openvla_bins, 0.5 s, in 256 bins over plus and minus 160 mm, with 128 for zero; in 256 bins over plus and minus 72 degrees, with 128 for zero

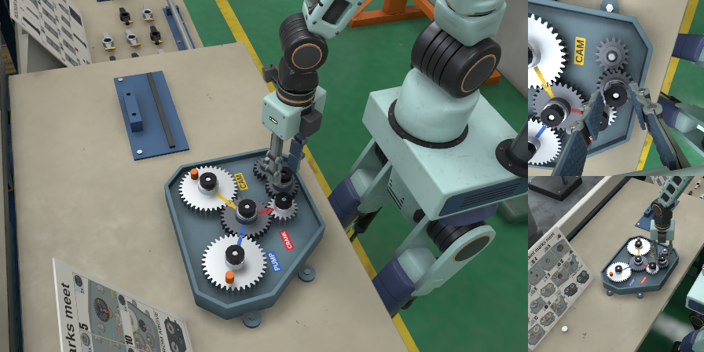R 39 -16 980, -7 65 76, 71 -50 49, 40. Base. Camera 828, 7 -65 -75

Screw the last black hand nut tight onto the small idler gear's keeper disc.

128 128 128 128 128 128 34 128 128 128
